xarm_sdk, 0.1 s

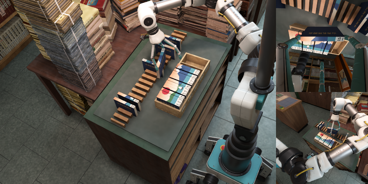R 524 -150 246, -28 -8 -96, -24 -96 15, 154, tips 0 -87 200, 75 45 200, -64 37 203. Base. Camera -18 717 1397, 40 -42 -81, -84 -52 -15
arm.set_servo_cartesian([523.9, -150.1, 245.8, 171.4, 14.4, -16.2])
arm.set_gripper_position(746)
arm.move_thumb(0.0, -87.5, 200.2)
arm.move_index(75.3, 45.2, 199.6)
arm.move_middle(-64.3, 36.9, 202.9)
base.move(0.0, 0.0, 0.0)

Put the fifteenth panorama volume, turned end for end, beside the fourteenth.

arm.set_servo_cartesian([488.4, -161.2, 246.6, 171.4, 15.0, -45.2])
arm.set_gripper_position(672)
arm.move_thumb(0.0, -79.3, 202.1)
arm.move_index(65.8, 33.5, 202.6)
arm.move_middle(-64.4, 36.9, 202.8)
base.move(0.0, -0.1, 0.0)
